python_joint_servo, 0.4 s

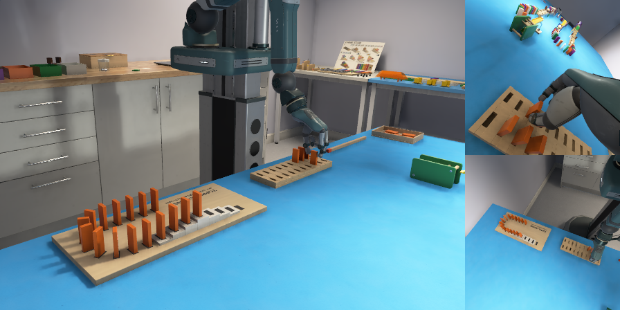R joints -90 56 120 -34 5, 44 485 59, -6 2 -100, 8 100 2, 17, tips 15 25 125, 15 69 126, 6 43 74. Torso joints 722. Base. Camera 1094 1085 433, -71 -63 -31, -67 74 2
arm.servo_j([-1.567, 0.974, 2.089, -0.585, 0.093])
arm.gripper.move(0.017)
arm.move_thumb(0.015, 0.025, 0.125)
arm.move_index(0.015, 0.069, 0.126)
arm.move_middle(0.006, 0.043, 0.074)
torso.move(0.722)
base.move(0.000, 0.000, 0.000)

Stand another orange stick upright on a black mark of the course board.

arm.servo_j([-1.568, 0.973, 2.090, -0.586, 0.093])
arm.gripper.move(0.005)
arm.move_thumb(0.015, 0.033, 0.125)
arm.move_index(0.015, 0.061, 0.126)
